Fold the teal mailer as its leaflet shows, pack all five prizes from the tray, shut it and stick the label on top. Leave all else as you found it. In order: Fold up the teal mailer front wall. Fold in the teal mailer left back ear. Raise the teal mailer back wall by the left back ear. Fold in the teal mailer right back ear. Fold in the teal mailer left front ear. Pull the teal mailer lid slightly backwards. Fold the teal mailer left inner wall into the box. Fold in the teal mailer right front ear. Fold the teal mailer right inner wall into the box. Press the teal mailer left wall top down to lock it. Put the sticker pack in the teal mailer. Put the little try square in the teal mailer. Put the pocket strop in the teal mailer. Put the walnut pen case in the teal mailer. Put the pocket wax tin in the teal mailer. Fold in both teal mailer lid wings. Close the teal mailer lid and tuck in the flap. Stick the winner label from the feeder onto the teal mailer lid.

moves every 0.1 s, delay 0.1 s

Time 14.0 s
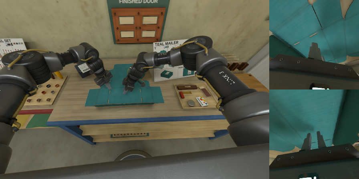C552 R481650359458591498504499400020e559557335 L452643365520598495570490571000e407556319

R500512500 L465495507506525507500
R499508500 L466497508505525507500
R499509500 L468500511505525507500
R499512500 L472506519504525507500
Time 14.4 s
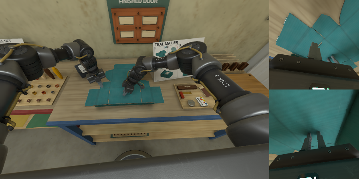C552 R480653360458591498504500400020e558560335 L439641368510599497589492545000e405551319

R500515500 L477513525502525507500
L482519530501525506500
L486520530500522506500
L492515523500515504500
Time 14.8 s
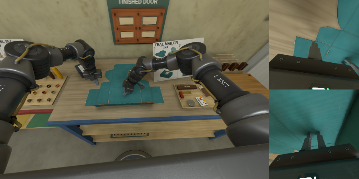C552 R480654361457590499504500400020e558560336 L429645377500600500600500510000e414553323

L497508514501508502500
hold
hold
hold
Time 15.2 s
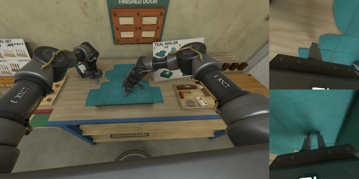C552 R480653361457590499504500400020e558560336 L427648383496600501600504495000e424558324

hold
hold
hold
L499503503
L499504504
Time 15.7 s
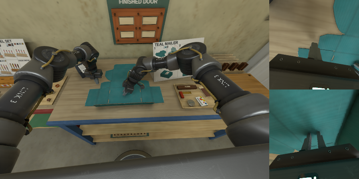C552 R480653361457590499504500400020e558560336 L427648383496600501600504495000e424558324

L499504504
hold
L499503503
hold
